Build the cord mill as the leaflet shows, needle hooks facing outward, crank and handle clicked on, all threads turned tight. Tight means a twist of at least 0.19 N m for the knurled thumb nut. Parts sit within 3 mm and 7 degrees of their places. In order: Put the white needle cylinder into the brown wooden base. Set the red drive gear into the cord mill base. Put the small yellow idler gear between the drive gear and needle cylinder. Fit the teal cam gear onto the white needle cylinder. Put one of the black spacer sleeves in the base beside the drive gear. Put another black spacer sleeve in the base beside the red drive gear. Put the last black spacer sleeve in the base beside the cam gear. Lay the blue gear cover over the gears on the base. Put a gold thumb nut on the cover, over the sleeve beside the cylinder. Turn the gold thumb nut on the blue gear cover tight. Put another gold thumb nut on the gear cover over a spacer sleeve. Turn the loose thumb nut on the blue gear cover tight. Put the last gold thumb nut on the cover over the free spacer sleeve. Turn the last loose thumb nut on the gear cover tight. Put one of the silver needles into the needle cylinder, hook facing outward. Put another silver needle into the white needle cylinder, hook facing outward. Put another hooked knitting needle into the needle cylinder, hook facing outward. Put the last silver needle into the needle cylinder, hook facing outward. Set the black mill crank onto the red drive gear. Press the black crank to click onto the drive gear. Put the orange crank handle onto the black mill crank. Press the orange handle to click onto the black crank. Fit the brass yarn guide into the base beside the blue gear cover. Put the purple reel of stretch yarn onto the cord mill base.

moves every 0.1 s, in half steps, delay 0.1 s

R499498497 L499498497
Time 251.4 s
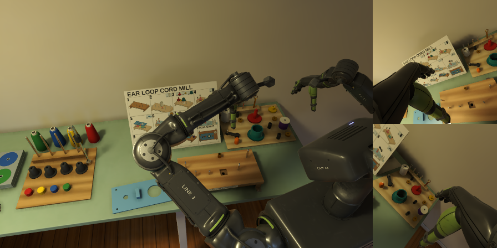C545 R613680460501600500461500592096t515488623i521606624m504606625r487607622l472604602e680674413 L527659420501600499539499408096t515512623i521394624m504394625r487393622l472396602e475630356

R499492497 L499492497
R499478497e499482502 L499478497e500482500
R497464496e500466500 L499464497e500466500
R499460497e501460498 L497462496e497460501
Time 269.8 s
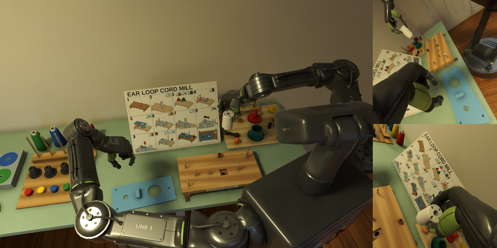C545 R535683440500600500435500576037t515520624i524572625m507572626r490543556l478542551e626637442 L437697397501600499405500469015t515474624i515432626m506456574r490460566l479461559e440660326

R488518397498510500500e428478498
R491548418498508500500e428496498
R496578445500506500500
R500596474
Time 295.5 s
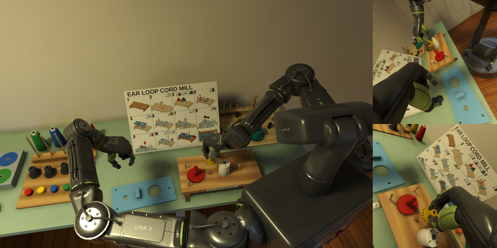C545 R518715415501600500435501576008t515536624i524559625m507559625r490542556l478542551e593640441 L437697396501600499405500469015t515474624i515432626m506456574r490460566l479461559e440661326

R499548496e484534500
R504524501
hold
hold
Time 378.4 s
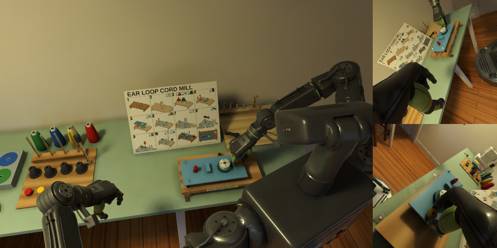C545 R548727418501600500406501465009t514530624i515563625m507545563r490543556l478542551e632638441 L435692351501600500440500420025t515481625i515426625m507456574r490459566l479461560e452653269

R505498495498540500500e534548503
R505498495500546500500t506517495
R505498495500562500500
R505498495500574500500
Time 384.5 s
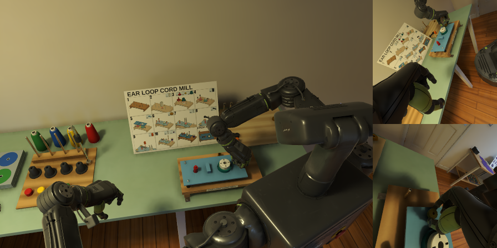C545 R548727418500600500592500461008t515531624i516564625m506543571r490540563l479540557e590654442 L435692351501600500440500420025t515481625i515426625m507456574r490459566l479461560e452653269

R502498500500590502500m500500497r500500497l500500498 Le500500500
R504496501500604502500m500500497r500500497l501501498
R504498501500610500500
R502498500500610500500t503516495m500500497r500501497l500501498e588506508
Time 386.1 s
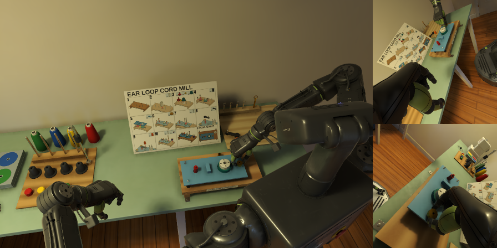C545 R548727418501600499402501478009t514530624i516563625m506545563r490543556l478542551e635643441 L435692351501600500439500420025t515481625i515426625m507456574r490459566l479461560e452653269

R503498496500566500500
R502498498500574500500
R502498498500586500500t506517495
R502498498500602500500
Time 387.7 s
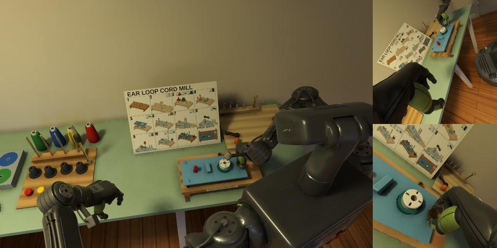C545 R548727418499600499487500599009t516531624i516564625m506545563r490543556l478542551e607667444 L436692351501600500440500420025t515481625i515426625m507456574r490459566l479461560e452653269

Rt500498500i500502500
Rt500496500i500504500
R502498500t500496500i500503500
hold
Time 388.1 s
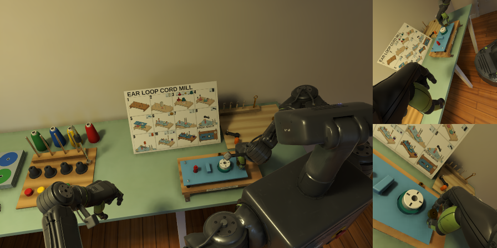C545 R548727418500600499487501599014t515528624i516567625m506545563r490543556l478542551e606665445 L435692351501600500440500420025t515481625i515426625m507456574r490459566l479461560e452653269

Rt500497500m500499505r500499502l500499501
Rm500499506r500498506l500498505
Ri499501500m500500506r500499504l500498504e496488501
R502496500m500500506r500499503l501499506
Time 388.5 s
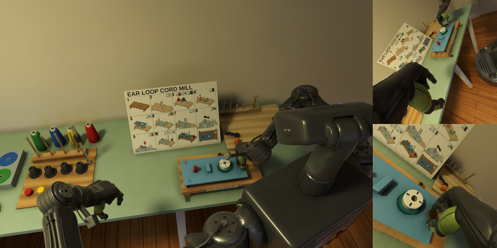C545 R548727418500600499487501599017t515524624i516569625m506544568r490541560l478540553e606665445 L436692351501600500440500420025t515481625i515426625m507456574r490459566l479461560e452653269

R502492500500482500500m500500502r500498504e512474504
R502490498500456500500m500500502l501500504e538468505
R502488498500428500500m500500502l500500502e574470504
R502488500500406500500m500499503r500500502
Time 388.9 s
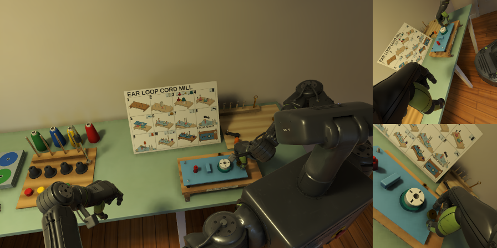C545 R548725418500600499466501594018t515524624i515570625m507544571r490539564l479539559e609660445 L435692351501600500440500420025t515481625i515426625m507456574r490459566l479461560e452653269

R504490501500394502500m500500502l500500501
R504492501500390502500m500500502r500501501e616458480
R502496498500396500500r500501501
R500498500500410500500
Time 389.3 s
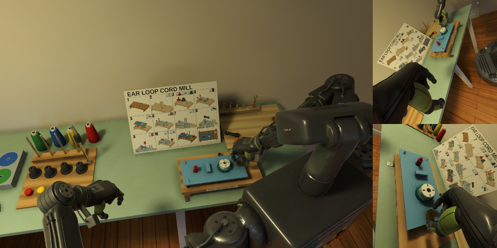C545 R548724418501600499410501543018t515524624i515570625m507544574r490540565l479539560e633653443 L436692351500600500439500420025t515481625i515426625m507456574r490459566l479461560e452653269

R500498500498418502500
R500496500498432502500e489436492
R500496502500448502500
R502498502500456502500
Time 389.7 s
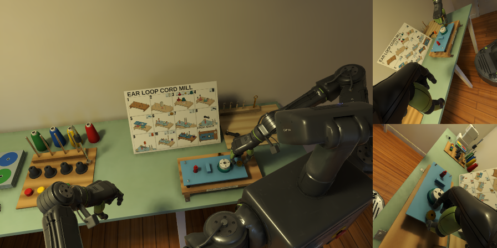C545 R548724417501600499401501489018t515524624i515570625m507544574r490540566l479539560e637642441 L436692351501600500440500420025t515481625i515426625m507456574r490459566l479461560e452653269

R502498502502458500500e486490502
R502498502502458500500e505534507
R502500498500446500500e510572512
R502500498498430500500e504588513 L504498501
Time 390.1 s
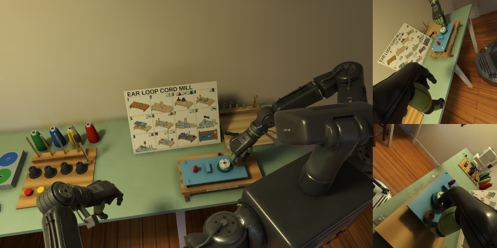C545 R548724418501600500409501458018t515524624i515570625m507544574r490540566l479539560e634639441 L435692351501600500440500420025t515481625i515426625m507456574r490459566l479461560e452653269

R504498499498422500500
R502498498500408500500
R500496498502396502500
R500500498500390500500e409520514
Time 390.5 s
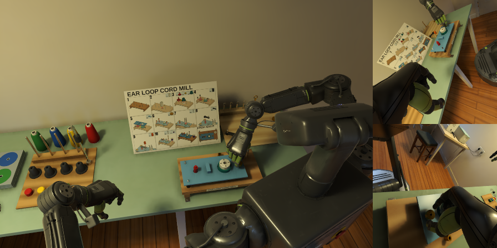C545 R548724418501600500452501413018t515524624i515570625m507544574r490540566l479539560e630654444 L436692351501600500439500420025t515481625i515426625m507456574r490459566l479461560e452654270

R502500498500390500500e400506506
R502500498502390500500
R504502499502390500500e406500495
R504502501502390500500e407486489
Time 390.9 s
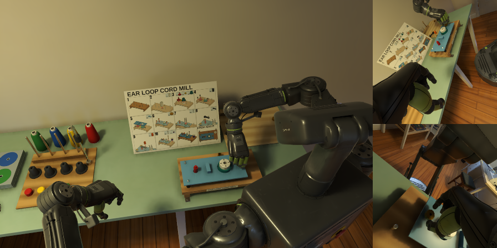C545 R548724418500600500531500405018t515524624i515570625m507544574r490540566l479539560e610657445 L435692351501600500440500420025t515481625i515426625m507456574r490459566l479461560e452653269

R504508501502392498500t500504500i500495500e413480484
R504512501502406498500e433488485
R504512499502426500500i500495500e453496487
R502504500502458500500t500504500i500495500e473498492
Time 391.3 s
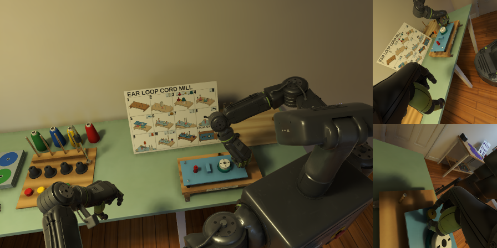C545 R548726418500600500587500450012t515527624i515566626m507544574r490540566l479539560e593654443 L435692351501600500439500420025t515481625i515426625m507456574r490459566l479461560e452653269

R504502501500484500500i500499500
Rt500503500
Rt500504499i501493498m500500499l500500499
Rt501510497i502486496m500500497r500500497l500500497
R502498500500504500500t501516495i503481494l501500497
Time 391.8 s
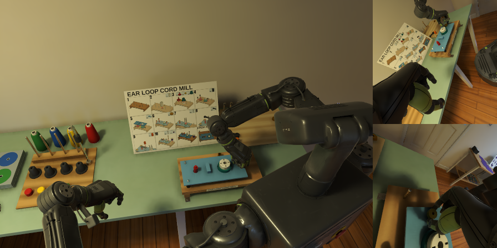C545 R548727418500600500593500462010t515529624i515565626m507544574r490540566l479539560e590654442 L436692351501600500440500420025t515481625i515426625m507456574r490459566l479461560e452653269

R502498500500526500500m500500497r500500497
R502498500500552500500t501516495i503482494m500500497r500500497l501501498
R502498500500580500500m500500497r500500497l501500498e545508512
R500498500500600502500t504516495m500500497l500500498
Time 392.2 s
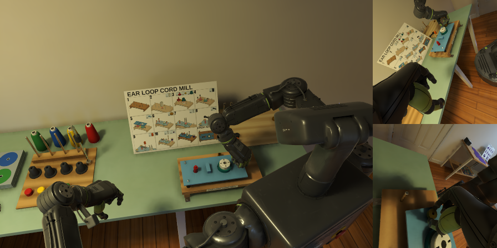C545 R548727418500600500583500445008t514530624i515563625m507544571r490540563l479540556e593655443 L436692351501600500440500420025t515481625i515426625m507456574r490459566l479461560e452653269

R500498500500608502500m500500497r500500497l500500498e579504515
R502498500500610500500
R502498500500610500500m500500497r500501497l500501498e594498505
R502498500500610502500
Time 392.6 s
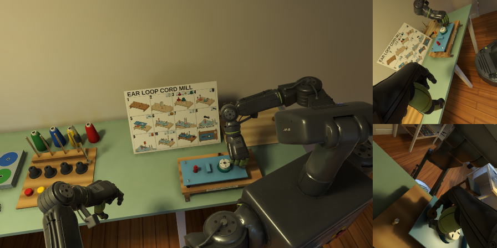C545 R548727418501600501521501402008t515530624i515563625m507544567r490540559l479540554e609657445 L436692351501600500440500420025t515481625i515426625m507456574r490459566l479461560e452653269

R504498501500610502500m500500497l500501498e596484491
R504498501500608502500r499501498
R504498499500594502500e564470487
R502498498500578502500m500501499r499501499l500501499 Le502490498
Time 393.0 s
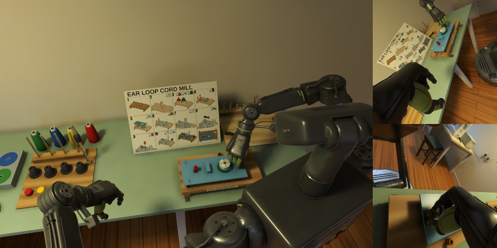C545 R548727418501600500443501418008t515530624i515563625m507544564r490541557l478541552e629654444 L436692351501600499439500420025t515481625i515426625m507456574r490459566l479461560e452654269

R502498498500570500500e518446490
R502498498500560500500r500502499
R502498498502550502500e491440493
R504498499500544502500
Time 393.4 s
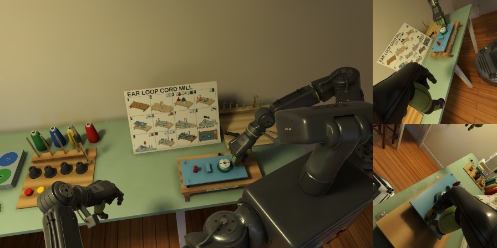C545 R548727418501600500409501458009t515530624i515562625m507545563r490542556l478542551e634644442 L436692351501600500439500420025t515481625i515426625m507456574r490459566l479461560e452652269

R505498497498542500500
R503498496498542500500
R505498497500552500500
R504498499500568500500t506516495i503484495e516562502
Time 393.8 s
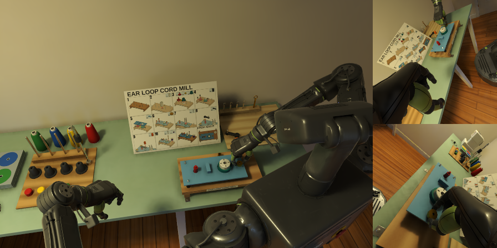C545 R548727418501600499401501488009t513530624i515562625m507545563r490543555l478542551e636642441 L435692351501600500440500420025t515481625i515426625m507456574r490459566l479461560e452652269

R504498499500580500500
R502498498500592500500
R502498498500604500500e425552518
R503498496500612500500
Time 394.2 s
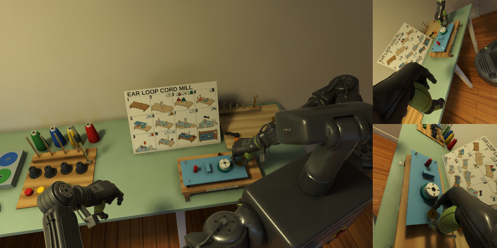C545 R548727418500600499410501543009t514530624i516563626m507545563r490543555l478542551e635655443 L436692351501600500440500420025t515481625i515426625m507456574r490459566l479461560e452653269

R501498496500612500500e377544513
R501498496500596498500
R503498496500576498500e412526496
R503498496500548498500
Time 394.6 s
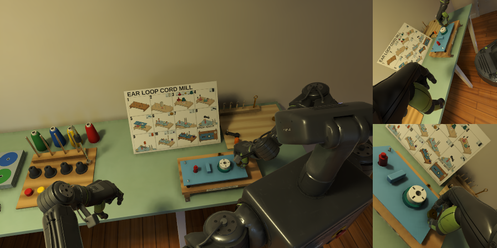C545 R548727418499600499466501594009t514530624i516563626m507545563r490543555l478542551e613664445 L436692351500600500439500420025t515481625i515426625m507456574r490459566l479461560e452652269

hold
hold
Rt505514496i501485495
R500496498t502506499i500494498e492486501
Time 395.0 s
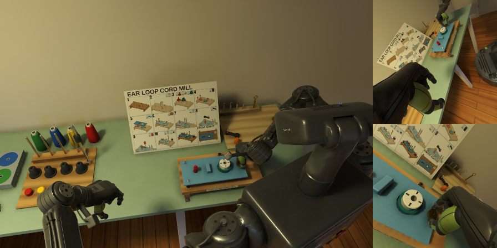C545 R548727418499600499487501599009t514530624i516563626m507545563r490543555l478542551e607666445 L436692351501600500439500420025t515481625i515426625m507456574r490459566l479461560e452653269

Rt500499500i500501500e490480501
Rt500497500i501503500
Rt500495500i501504500
Rt500494500i500506500m500499504r500498504l500498503
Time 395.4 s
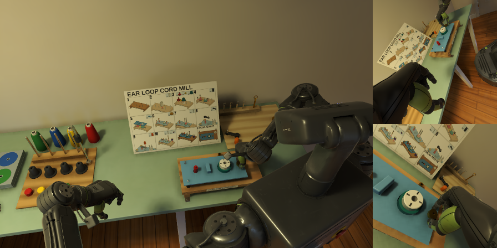C545 R548726418499600499486501599012t514529624i515565626m507545563r490543555l478542551e606664445 L435692351501600500440500420025t515481625i515426625m507456574r490459566l479461560e452652269

Rt501497500m500500506l500499503
Ri499502500m499500506r500498507l501498506
Rm499500506r500500504l500500504
Rm499499505r500500503e494492499
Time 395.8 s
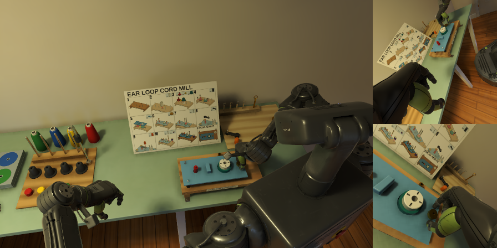C545 R548726418500600499486501599019t515524624i515571626m507545568r490541560l478540554e606664445 L436692351501600500440500420025t515481625i515426625m507456574r490459566l479461560e452652269

Rm500500502r500500502l500500502
R502494498500478500500t500500501m500500502r500500502e516476504
R502490498500450500500m500500502r500500502
R504486501500422500500m500500502r500500502l501500501
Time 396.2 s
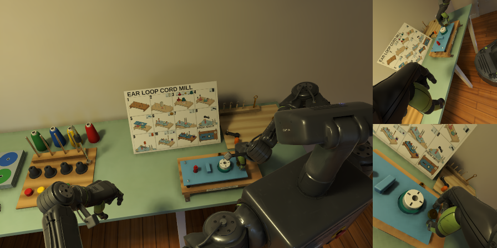C545 R548726418500600499480501598018t515524624i515571626m506544572r490541564l478540558e607661445 L435692351501600500440500420025t515481625i515426625m507456574r490459566l479461560e452652269

R504486501500402500500m500500501
R504490501500392502500r500499501
R502494498500390502500r500499501l500499501
R502496498500398502500e572458478
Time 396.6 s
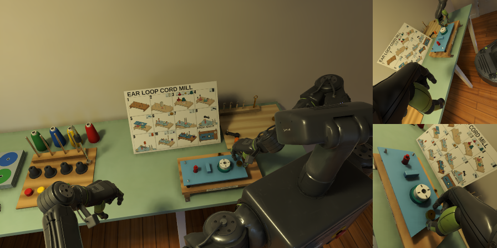C545 R548724418501600499424502564018t515524625i515571626m506544574r490541566l479540559e628654444 L436692351501600500439500420025t515481625i515426625m507456574r490459566l479461560e452652269

R500498500500412502500
R500498500500422502500e501436490
R500496502500436502500
R499496504500452500500
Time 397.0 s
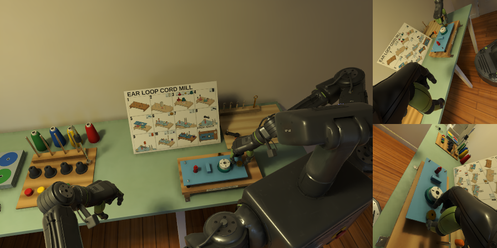C545 R548724417501600499400501502018t515524625i515571626m506544574r490540566l478539560e637643441 L436692351501600500440500420025t515481625i515426625m507456574r490459566l479461560e452653269

R502500502500458500500e476468499
R502498502500458500500e497512504
R502498500500458502500
R502500498500448500500e517572510
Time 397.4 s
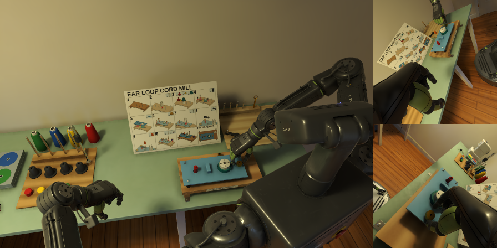C545 R548724418501600500405501468018t515524625i515571626m506544574r490540566l478539560e633636441 L435692351501600500440500420025t515481625i515426625m507456574r490459566l479461560e452652269

R502500498500432500500e506594513
R504498499500418500500e482584514
R502496498500406500500
R500500498500396500500
